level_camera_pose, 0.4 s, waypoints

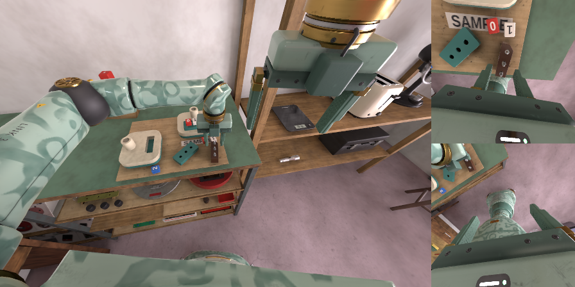R 120 164 182, 0 100 0, 100 0 -7, 110. L -5 417 353, -1 100 -1, 100 1 2, 46. Base. Camera 507, 0 77 64, 100 0 0
R530541295500600500600500493110 L499604338499600499600501502046 B500500500

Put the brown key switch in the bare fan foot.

L499615339500600500600500502046
